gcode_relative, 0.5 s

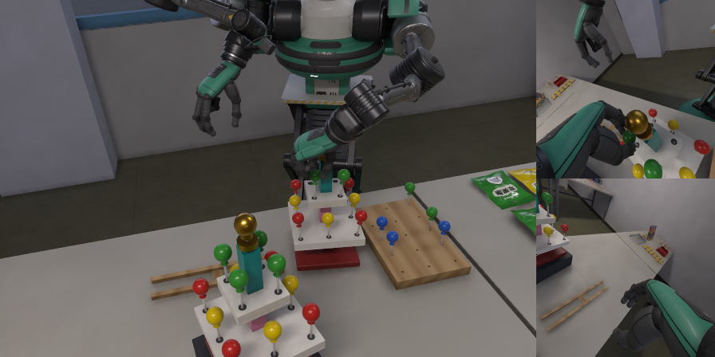R 507 -189 323, 6 6 -100, 70 -71 0, 45, tips 15 17 125, 23 77 125, 7 77 125, -10 41 66, -22 39 59. L 561 26 249, -17 3 -99, 16 99 0, 19, tips 14 -30 125, 24 -64 126, 6 -64 126, -10 -42 57, -22 -41 52. Base. Camera 1322 111 754, -80 -20 -56, -21 98 -6

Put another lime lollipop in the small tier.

T1 G91 G1 X0.0 Y0.0 Z0.0 A0.0 B0.0 C0.0 S45.0
T2 G91 G1 X0.4 Y0.2 Z11.0 A-0.2 B-0.3 C-0.2 S25.9
T2 M100 (thumb) -0.9 9.3 1.4
T2 M100 (index) 0.3 -7.2 1.1
T2 M100 (middle) 0.0 -7.2 1.1
T2 M100 (ring) 0.1 -1.1 0.1
T2 M100 (little) -0.7 -1.5 0.3
